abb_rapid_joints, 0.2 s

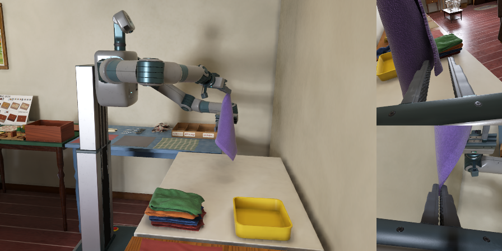R joints 94 54 -96 121 -123 22 -143, 654 -79 1284, 55 75 -37, -81 59 0, 4. L joints 51 24 -54 71 124 -73 -83, 619 -17 1064, -27 -92 -28, -96 29 0, 35. Torso joints 871. Base. Camera 611 -1740 1472, -9 97 -22, 99 10 2
T_ROB_R: MoveAbsJ [94.5,54.3,-96.4,121.5,-123.5,22.1,-143.2], vmax, fine, tool0;
T_ROB_R: g_MoveTo 3.8;
T_ROB_L: MoveAbsJ [50.7,24.2,-54.3,70.9,123.5,-73.4,-83.0], vmax, fine, tool0;
T_ROB_L: g_MoveTo 35.3;
Set_torso [871.4];
Set_base [0.0,0.0,0.0];

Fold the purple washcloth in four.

T_ROB_R: g_MoveTo 6.3;
Set_base [-0.1,0.1,0.0];
